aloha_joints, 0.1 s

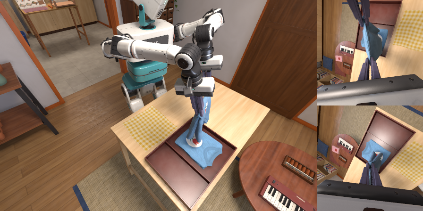R joints 115 6 -115 34 -48 82 80, 655 -72 1050, 18 27 -95, -79 -54 -30, 7. L joints 120 9 -103 69 -77 87 1, 576 45 1050, 32 7 -95, -79 -54 -30, 7. Torso joints 293. Base. Camera 913 -423 1504, -60 36 -72, 51 86 1
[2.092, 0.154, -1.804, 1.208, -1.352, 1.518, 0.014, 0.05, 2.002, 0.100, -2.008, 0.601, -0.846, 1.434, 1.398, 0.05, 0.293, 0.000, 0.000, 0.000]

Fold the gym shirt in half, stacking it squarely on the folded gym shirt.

[2.082, 0.143, -1.818, 1.183, -1.405, 1.477, -0.050, 0.03, 2.006, 0.135, -2.010, 0.652, -0.860, 1.346, 1.447, 0.04, 0.293, 0.000, 0.000, 0.000]
